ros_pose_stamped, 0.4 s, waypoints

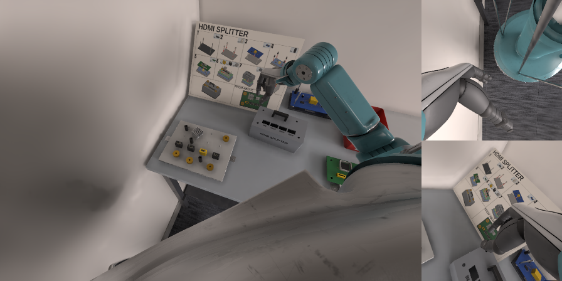R 439 -382 1012, 6 13 -99, 96 -29 2, 12, tips 15 28 125, 15 66 125, 7 43 74. L -22 257 596, -71 0 -70, -70 3 71, 96, tips 15 12 123, 21 -106 124, 4 -106 125. Base. Head -26 57. Camera 106 -30 1430, 49 -23 -84, -43 -90 0
right_pose: {position: {x: 0.4393, y: -0.3824, z: 1.0118}, orientation: {x: -0.799, y: -0.597, z: -0.063, w: 0.037}}
right_gripper: {position: 0.0119}
right_thumb: {thumb_x: 0.0155, thumb_y: 0.0278, thumb_z: 0.1247}
right_index: {index_x: 0.0153, index_y: 0.0663, index_z: 0.1251}
right_middle: {middle_x: 0.0066, middle_y: 0.0432, middle_z: 0.0736}
left_pose: {position: {x: -0.0221, y: 0.2565, z: 0.5956}, orientation: {x: 0.644, y: -0.661, z: -0.268, w: 0.277}}
left_gripper: {position: 0.0960}
left_thumb: {thumb_x: 0.0151, thumb_y: 0.0120, thumb_z: 0.1231}
left_index: {index_x: 0.0212, index_y: -0.1057, index_z: 0.1242}
left_middle: {middle_x: 0.0041, middle_y: -0.1062, middle_z: 0.1253}
base: {forward: 0.0000, left: 0.0000, turn_left: 0.000}
head: {pan: -0.445, tilt: 1.001}

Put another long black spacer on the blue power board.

right_pose: {position: {x: 0.4444, y: -0.2379, z: 0.9865}, orientation: {x: -0.719, y: -0.691, z: -0.057, w: 0.046}}
right_gripper: {position: 0.0117}
right_thumb: {thumb_x: 0.0156, thumb_y: 0.0276, thumb_z: 0.1248}
right_index: {index_x: 0.0151, index_y: 0.0662, index_z: 0.1250}
right_middle: {middle_x: 0.0065, middle_y: 0.0432, middle_z: 0.0738}
left_pose: {position: {x: -0.0222, y: 0.2566, z: 0.5956}, orientation: {x: 0.644, y: -0.661, z: -0.268, w: 0.277}}
base: {forward: -0.0001, left: 0.0001, turn_left: 0.000}
head: {pan: -0.443, tilt: 1.001}
